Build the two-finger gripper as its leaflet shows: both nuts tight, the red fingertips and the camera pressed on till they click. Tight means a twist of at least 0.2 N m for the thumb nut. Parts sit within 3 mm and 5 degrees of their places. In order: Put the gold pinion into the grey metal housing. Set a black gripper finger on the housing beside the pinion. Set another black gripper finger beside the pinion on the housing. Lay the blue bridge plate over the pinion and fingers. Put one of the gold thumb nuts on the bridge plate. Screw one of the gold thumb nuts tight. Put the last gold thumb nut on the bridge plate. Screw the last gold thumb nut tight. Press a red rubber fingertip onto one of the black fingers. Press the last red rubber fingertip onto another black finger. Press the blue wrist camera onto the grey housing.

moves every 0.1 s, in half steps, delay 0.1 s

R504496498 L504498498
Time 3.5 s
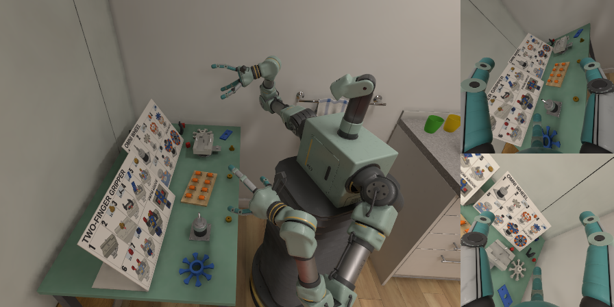C538 R493623531406533490480472594142t500418647i571541647m429541647e557663573 L515647396446523581584514552142t500582647i571459647m429459647e573693323

hold
R502498496
R499500492502498500500 L502498500
R495500486502496498500
R493502480504494496500
R490502475504492494500e482486497
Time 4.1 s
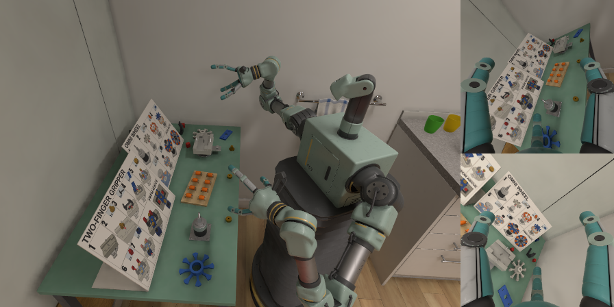C538 R492623530406533489479471594142t500418647i571541647m429541647e557662573 L515647396447523581584514552142t500582647i571459647m429459647e573693323

R490504469506492494500e478486498
R487506465506490494500e478484496
R487508461507490491500e480480499
R487510459509488489500e476474496
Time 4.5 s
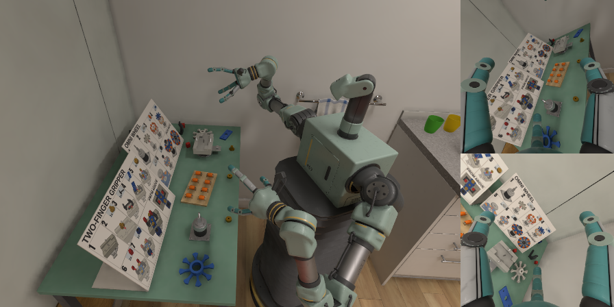C538 R489625524408537486473470592142t500418647i571541647m429541647e554659572 L515647396446523581584514552142t500582647i571459647m429459647e573693323

R487512457511488489500e476470496
R487516457511488487500e478468496
R487518457513488487500e480468497
R489520459513488485500e480464495
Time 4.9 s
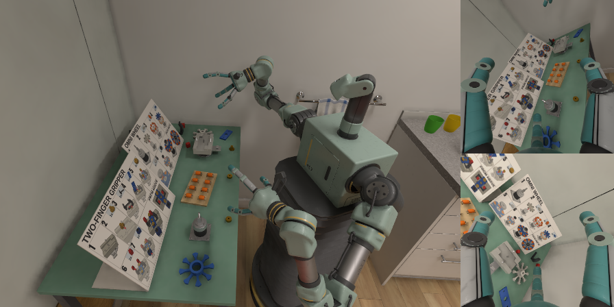C538 R487628517412545482465466587142t500418647i571541647m429541647e550654571 L515647396446523581584514552142t500582647i571459647m429459647e573693323

R491522461515488485500e484458495
R493526464515490483500e486460497
R496528468517492483500e488454499
R498530476517494483500e494454496
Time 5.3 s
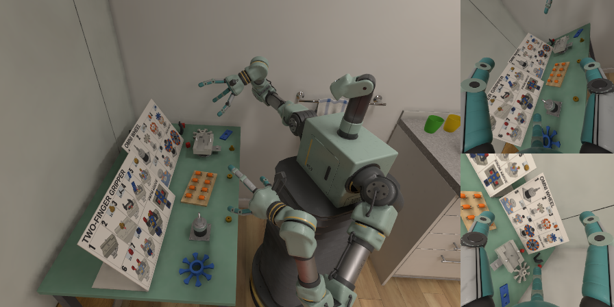C538 R484633510419555480455463581142t500418647i571541647m429541647e547647571 L515647396446523581584514552142t500582647i571459647m429459647e573693323

R499532484517498481500e500450498
R501534492517500481500e502450500
R504536500517502481500e508452501
R507538510517504481500e514454501
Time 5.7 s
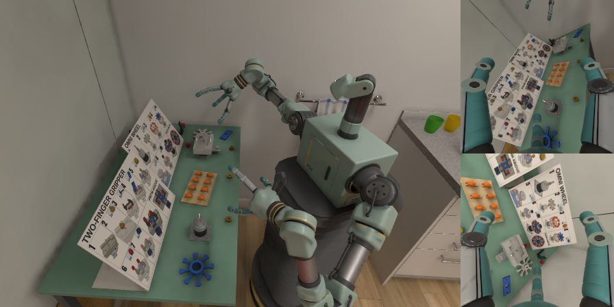C538 R484639507426566485449460576142t500418647i571541647m429541647e546639571 L515647396446523581584514552142t500582647i571459647m429459647e573693323

R511540519515506479500e522454502
R514542527514508477500e524458504
R517540535513512479500e526460502
R521542541513514479500e530462504
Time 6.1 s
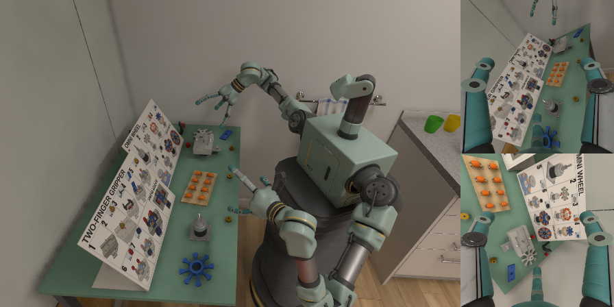C538 R485647510435576495446459574142t500418647i571541647m429541647e549631571 L515647396446523581584514552142t500582647i571459647m429459647e572693323

R523540546511516479500e536464505
R528540550509516479500e538468505
R532540554507518479500
R534538556505520480500
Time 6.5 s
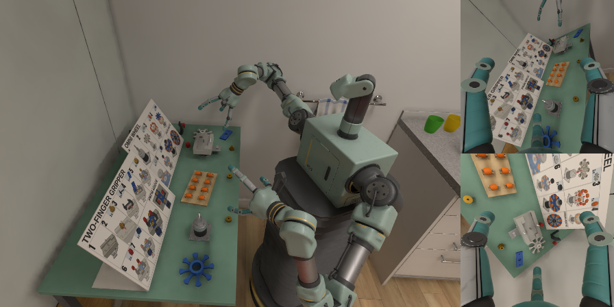C538 R488654517444583504448461576142t500418647i571541647m429541647e556625572 L515647396447523581584514552142t500582647i571459647m429459647e573693323

R536538556505520480500
R538538553503520480500
R540538551501520482500e538492505
R542534547499520484500e539500507
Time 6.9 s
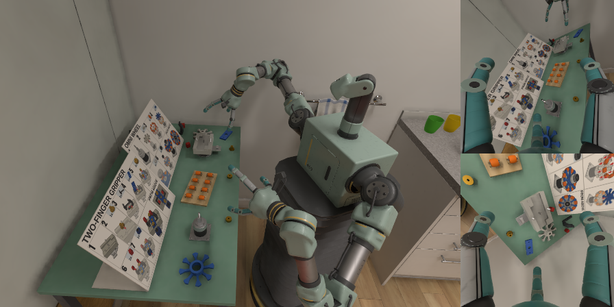C538 R495663528458590514453466581142t500418647i571541647m429541647e564621573 L515647396447523581585514552142t500582647i571459647m429459647e573693323

R541532543499518486500e534504506
R541530539497516486500e534504506
R539530535497516486500e528504504
R534526530497514488500e524504504
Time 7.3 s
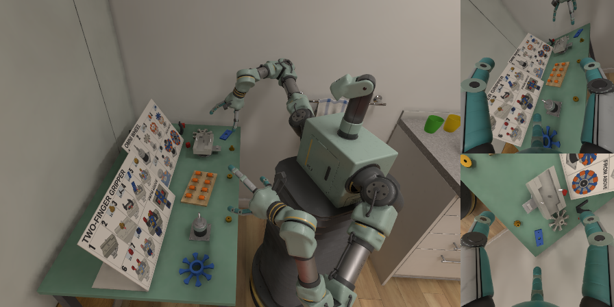C538 R502670537468593517460471587142t500418647i571541647m429541647e572621575 L515647396447523581584514552142t500582647i571459647m429459647e573693323

R532524524497514490500e520504503
R528520520497512492500e518504503
R525516516497510492500e516504503
R521510513498506494500e512504501
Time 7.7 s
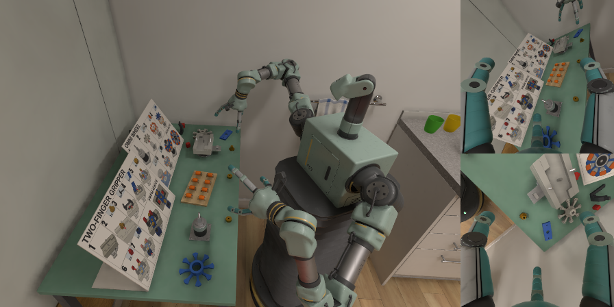C538 R508675542476596517466475591142t500418647i571541647m429541647e577622575 L515647396447523581584514552142t500582647i571459647m429459647e573693323

R515508507498504496500
R508504503
R506500502
hold
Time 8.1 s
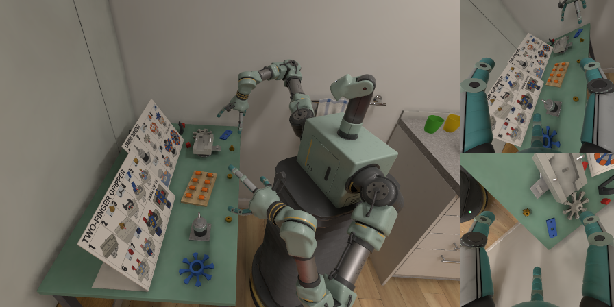C538 R510677544480597516468478592142t500418647i571541647m429541647e579622575 L515647396447523581584514552142t500582647i571459647m429459647e572693323

hold
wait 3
R504496498
R504494498
hold
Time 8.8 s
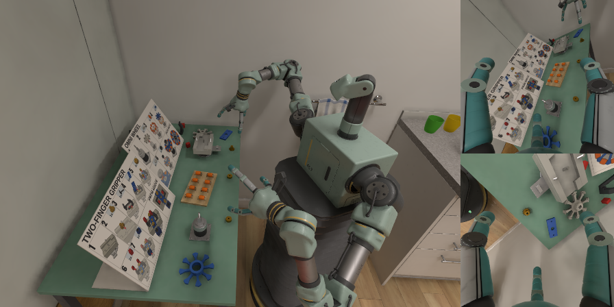C538 R510677544480597516468478592142t500418647i571541647m429541647e579622575 L515647396447523581584514552142t500582647i571459647m429459647e572693323

hold
hold
R504512498t500504500i497498500m503498500
R504534498t500512500i490494500m510494500
R504572498i490494500m510494500
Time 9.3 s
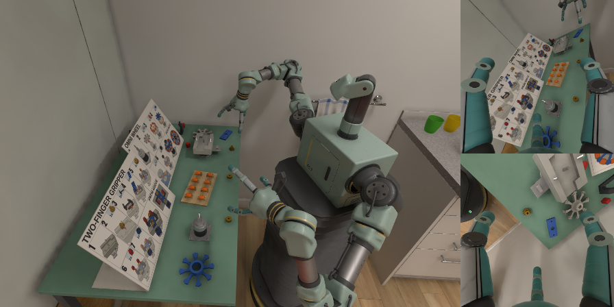C538 R511677544480597516468478592142t500419647i570540647m430540647e579622575 L515647396447523581584514552142t500582647i571459647m429459647e572693323

R502600500t500510499i491495499m509495499
R504606498500502500500t500506500i491495500m509495500e482530507
R504590498t500505500i490495500m510495500
R504560496t500505500i490494500m510494500
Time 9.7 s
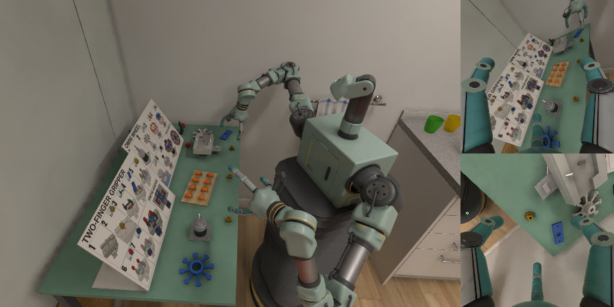C538 R511693544480597517468478592117t500433647i557533647m443533647e578626576 L515647396447523581584514552142t500582647i571459647m429459647e572693323

R504538498t500506500i490494500m510494500
R504516498t500508500i490494500m510494500
Rt500508500i490494500m510494500
Rt500509500i490494500m510494500
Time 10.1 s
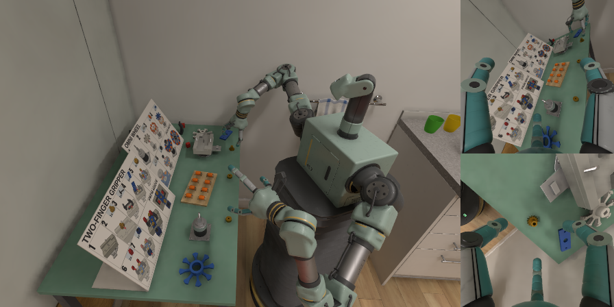C538 R511702543480597517469478592097t500439647i547527647m453527647e576628577 L515647396447523581584514552142t500582647i571459647m429459647e573693323

Rt500508500i490494500m510494500
Rt500509500i489494500m511494500
Rt500510500i489494500m511494500
Rt500512500i489494500m511494500
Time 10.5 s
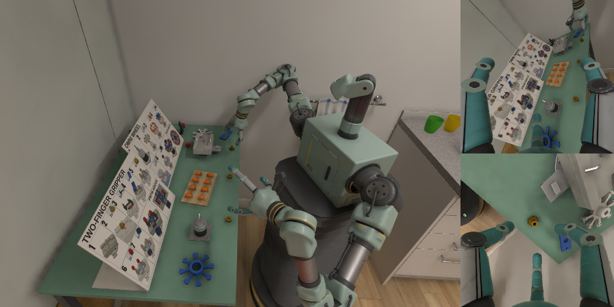C538 R511703543480597517469478592069t500451647i534519647m466519647e576628577 L515647396446523581584514552142t500582647i571459647m429459647e573693323

Rt500512500i490494500m510494500
Rt500512500i495497500m505497500
Rt500513500i496497500m504497500
Ri498499499m502499499
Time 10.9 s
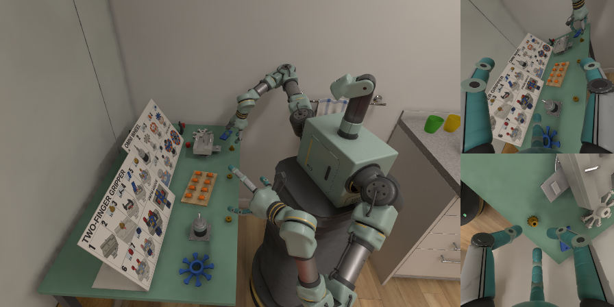C538 R511703543480597517469478592041t500465647i522513647m478513647e576628577 L515647396447523581584514552142t500582647i571459647m429459647e573693323

Rt500507497i488493495m512493495
Rt500504500i499500500m501500500
Rt500507498i492496497m508496497
R502502500498502500500t500501501i505503502m495503502
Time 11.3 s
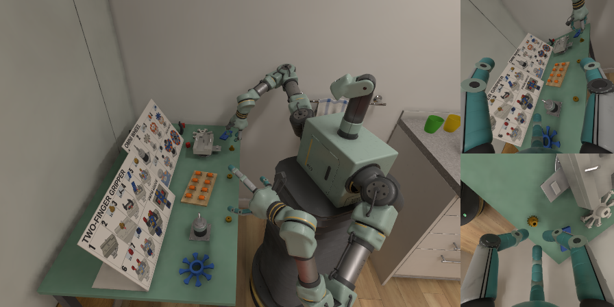C538 R511703543480597517469478592024t500476645i515509644m485509644e576628577 L515647396447523581584514552142t500582647i571459647m429459647e573693323

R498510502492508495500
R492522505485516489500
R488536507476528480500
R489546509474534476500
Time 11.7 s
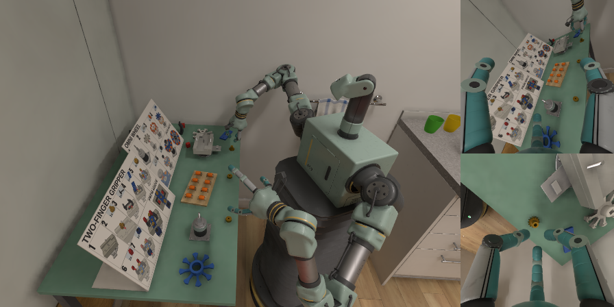C538 R510705544484598513472483594029t500477646i519511646m481511646e575629577 L515647396446523581584514552142t500582647i571459647m429459647e573693323

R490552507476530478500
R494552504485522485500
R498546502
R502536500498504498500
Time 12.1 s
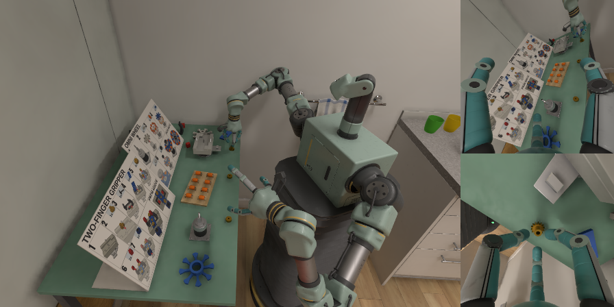C538 R508714545498600501489499599030t500477646i520512646m480512646e568633576 L515647396447523581584514552142t500582647i571459647m429459647e573693323

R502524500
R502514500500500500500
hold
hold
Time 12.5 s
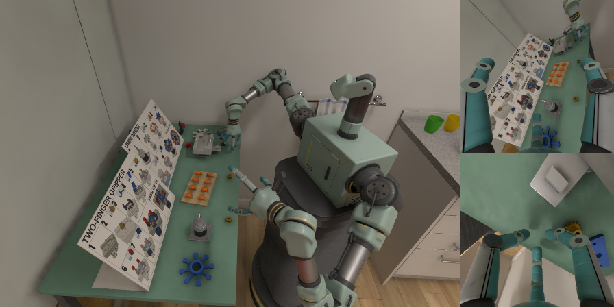C538 R508720545500600500491500600030t500477646i520512646m480512646e566634576 L515647396446523581584514552142t500582647i571459647m429459647e573693323

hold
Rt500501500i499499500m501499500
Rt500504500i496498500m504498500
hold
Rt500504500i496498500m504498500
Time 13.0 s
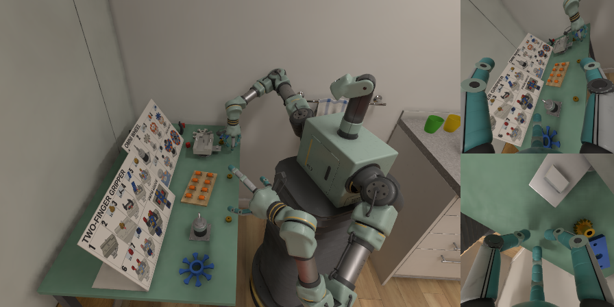C538 R508720545500600500491500600026t500479646i518511646m482511646e566634576 L515647396446523581584514552142t500582647i571459647m429459647e573693323

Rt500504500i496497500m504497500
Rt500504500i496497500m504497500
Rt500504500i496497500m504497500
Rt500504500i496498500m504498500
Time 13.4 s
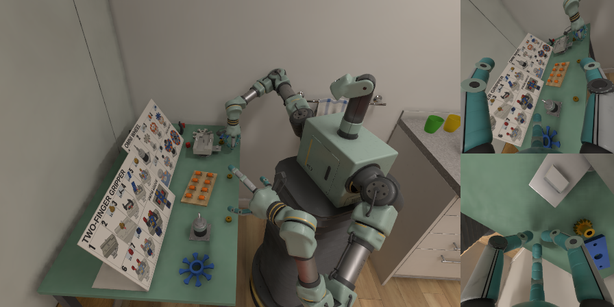C538 R508720545500600500491500600016t500484646i514508647m486508647e566634576 L515647396447523581584514552142t500582647i571459647m429459647e573693323

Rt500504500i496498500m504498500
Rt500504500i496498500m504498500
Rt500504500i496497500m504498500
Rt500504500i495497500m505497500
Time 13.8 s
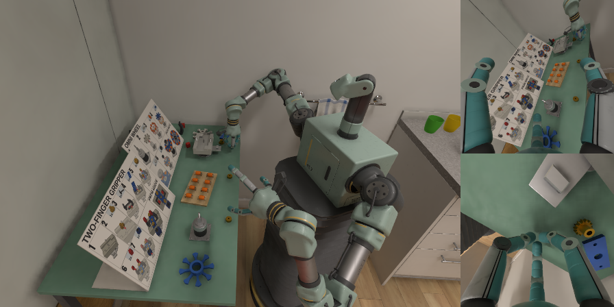C538 R508720545500600500491500600006t500489646i509505647m491505647e566634576 L515647396447523581584514552142t500582647i571459647m429459647e573693323

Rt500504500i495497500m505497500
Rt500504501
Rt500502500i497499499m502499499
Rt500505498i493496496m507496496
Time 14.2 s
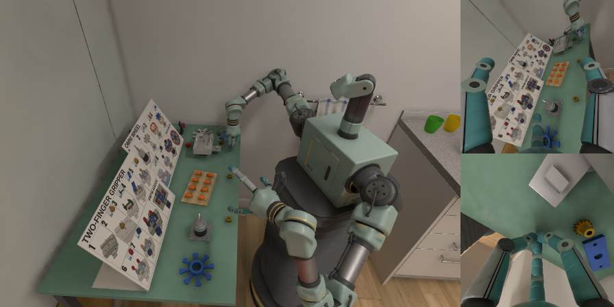C538 R508720545500600500491500600000t500492648i507504648m493504648e566634576 L515647396447523581584514552142t500582647i571459647m429459647e573693323

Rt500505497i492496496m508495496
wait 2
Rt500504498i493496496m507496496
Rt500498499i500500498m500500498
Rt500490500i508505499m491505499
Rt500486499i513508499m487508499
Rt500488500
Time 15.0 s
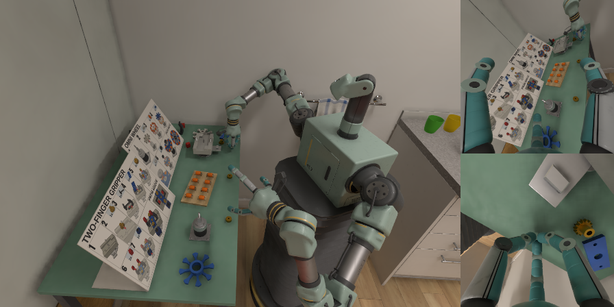C538 R508720545500600500491500600007t500487647i509505646m490505647e566634576 L515647396447523581584514552142t500582647i571459647m429459647e573693323

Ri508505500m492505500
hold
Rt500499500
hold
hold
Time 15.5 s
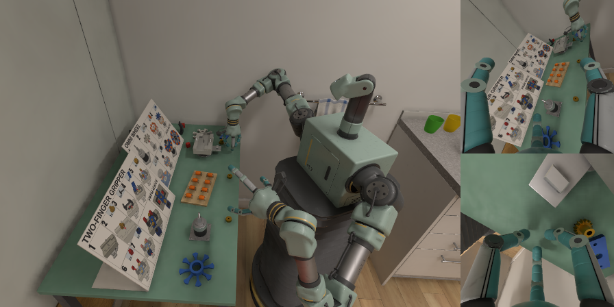C538 R508720545500600500491500600030t500477647i520511646m480511647e566634576 L515647396447523581584514552142t500582647i571459647m429459647e573693323

R502486498
R504474498e504504500
R504450498
R504432498
R502426498
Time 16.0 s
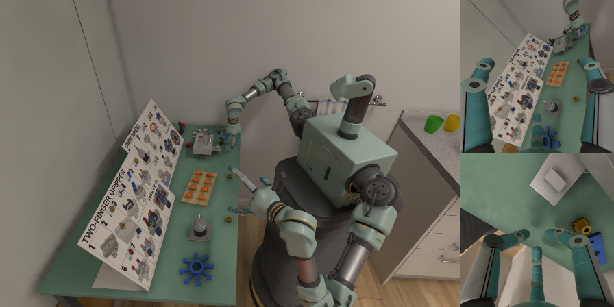C538 R508717545500600500491500600030t500477647i520511646m480511647e567634576 L515647396447523581584514552142t500582647i571459647m429459647e572693323

R502438500
R502458500
R502472500
R502484500
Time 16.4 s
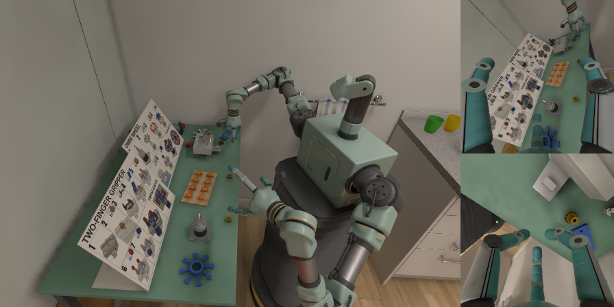C538 R508706545499600500491500600030t500477647i520511646m480511647e570631576 L515647396446523581584514552142t500582647i571459647m429459647e572693323

hold
hold
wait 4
R492502507500508500500
R481508517500516500500
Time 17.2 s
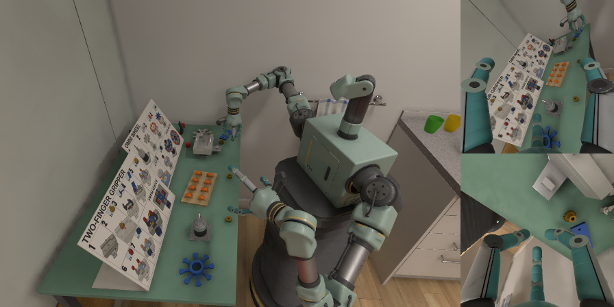C538 R508704545500600500491500600030t500477647i520511646m480511647e570631576 L515647396447523581584514552142t500582647i571459647m429459647e572693323

R466516533500532500500
R455520543500544500500
R449524550502554500500
R449528550502554500500
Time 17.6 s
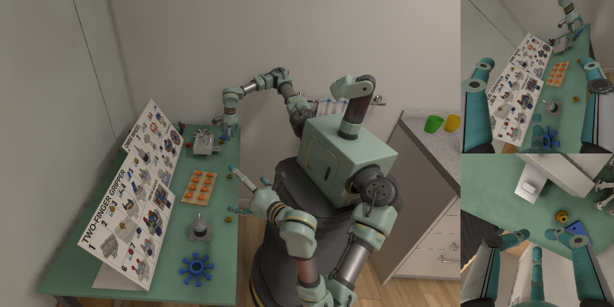C538 R503707550500600500508500600030t500477647i520511646m480511647e567633576 L515647396446523581584514552142t500582647i571459647m429459647e572693323

R457536541502544500500
R468542532500530500500
R483544519500516500500
R493538509
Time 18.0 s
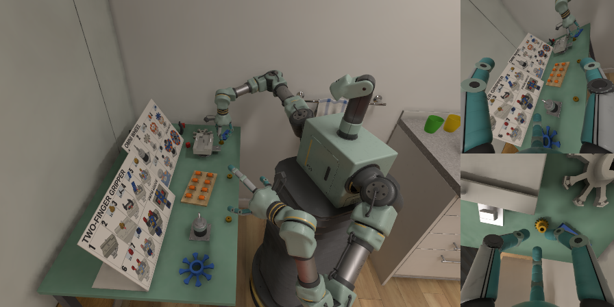C538 R494713558501600500536500593030t500477647i520511646m480511647e560636575 L515647396446523581584514552142t500582647i571459647m429459647e572693323

R500528502
R502516498
R502508498
hold
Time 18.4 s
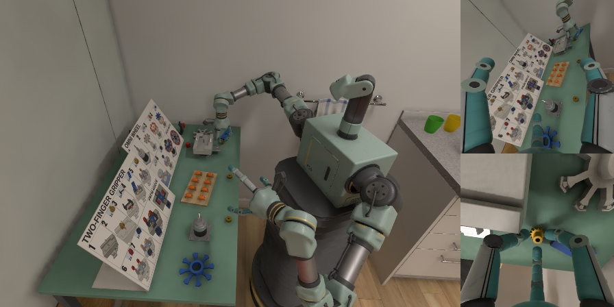C538 R493719559501600500538500592030t500477647i520511646m480511647e558638575 L515647396447523581584514552142t500582647i571459647m429459647e572693323

hold
hold
Rt500504500i497498500m504498500
Rt500505500i496498500
Rt500505500i496498500m504498500
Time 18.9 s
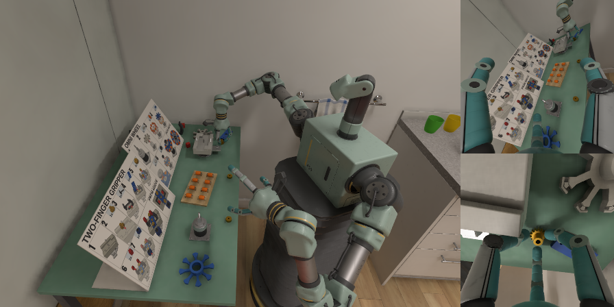C538 R493720559501600500538500592030t500477647i520511646m480511647e558638575 L515647396446523581584514552142t500582647i571459647m429459647e572693323

Rt500505500i496498500m504497500
Rt500505500i496497500m504497500
Rt500505500i496497500m504497500
Rt500505500i496497500m505498500
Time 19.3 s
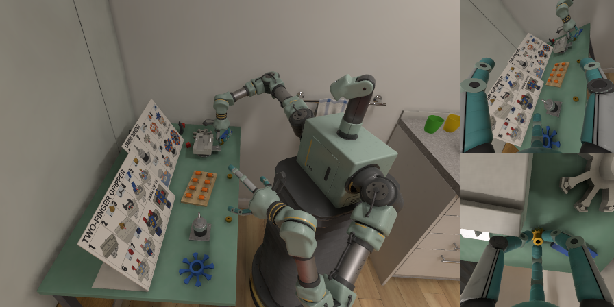C538 R493720559501600500538500592017t500485647i515509647m485508647e558638575 L515647396447523581584514552142t500582647i571459647m429459647e572693323

Rt500501500i499500500m505498500
Rt500503499i496498498m504498498
Rt500507496i491495494m509495494
Rt500508496i489493494m510494494
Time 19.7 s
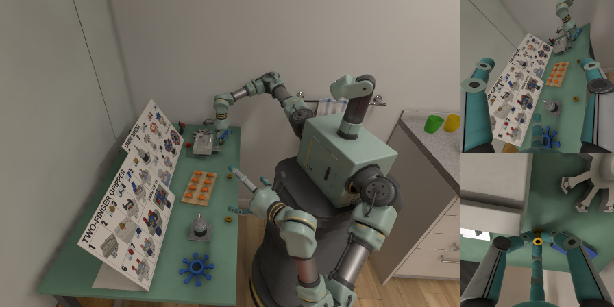C538 R493720559501600500538500592013t500486647i514508647m488507648e558638575 L515647396447523581584514552142t500582647i571459647m429459647e572693323

Rt500508496
Ri490495495m509495495
hold
hold
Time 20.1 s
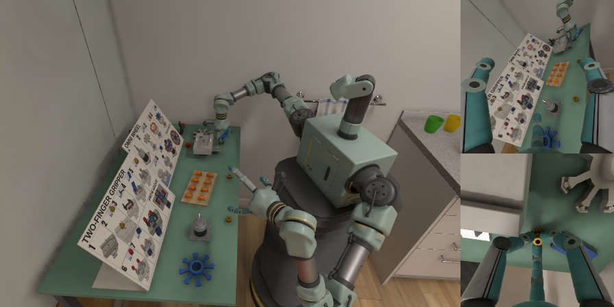C538 R493720559501600500538500592011t500487647i513507646m488507646e558638575 L515647396447523581584514552142t500582647i571459647m429459647e572693323

R502478500
R502460500
R500440498500498502500e510498503
R500432496500494500500
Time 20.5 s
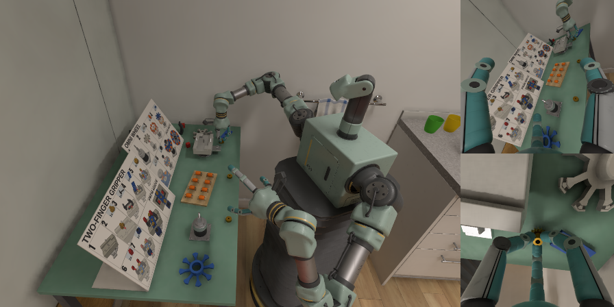C538 R493719559501600500538500592011t500487647i512507646m488507646e558637575 L515647396447523581584514552142t500582647i571459647m429459647e572693323

R498426494500492500500
R495426492502492500500t500508496i489493494m510494494
R487436481502488500500t500509495i488493493m511493493
R474446470500484500500t500510494i487492492m513492492
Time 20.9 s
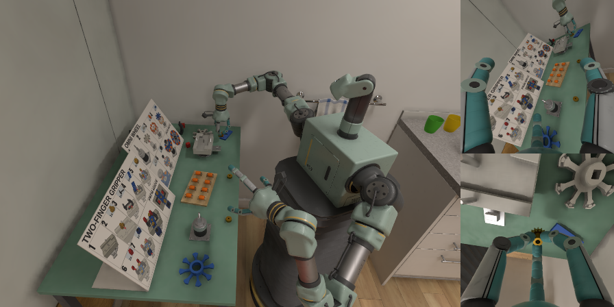C538 R492705559500600500534500594011t500487647i512507646m488507646e560637575 L515647396446523581584514552142t500582647i571459647m429459647e573693323

R465456460500480500500
R461458459500480500500t500510495m512492493
R459464455500480500500
R454470453500480500500
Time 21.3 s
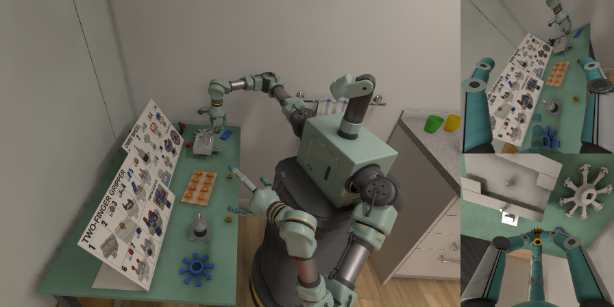C538 R486697553500600500524500597010t500488646i512507646m489506646e554638573 L515647396446523581584514552142t500582647i571459647m429459647e573693323

R452476449500480500500
R452480449500480500500
R450488447500482500500
R452500447500484500500
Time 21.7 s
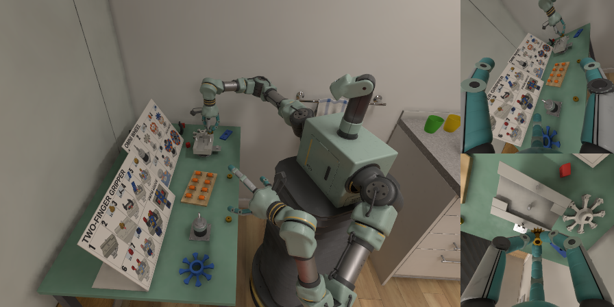C538 R478693544501600500511500599010t500487646i512507646m488506646e543643569 L515647396446523581584514552142t500582647i571459647m429459647e573693323

R467512460
R485518481
R498514496
R504504500500500502500
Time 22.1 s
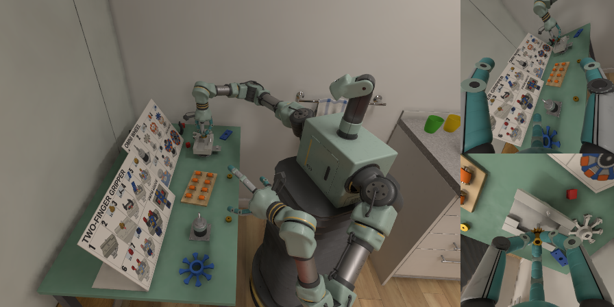C538 R471695537501600500504500600010t500487646i512507646m488506646e534647564 L515647396447523581584513552142t500582647i571459647m429459647e573693323

hold
hold
hold
hold
hold
